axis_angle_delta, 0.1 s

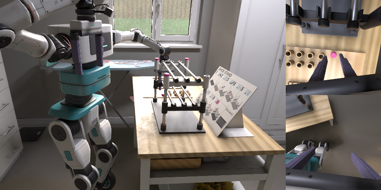R 260 -279 366, 0 0 -100, 0 -100 0, 128. L 377 417 71, 3 -4 -100, -81 -59 0, 43. Base. Camera 704 -926 553, -31 88 -36, 94 34 2

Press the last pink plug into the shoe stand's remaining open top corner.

right position: 0.0 0.0 0.0
left position: 0.0 -0.1 -2.5; rotation: 0.68 0.73 -0.02 0.7
base: 0.0 0.0 0.0
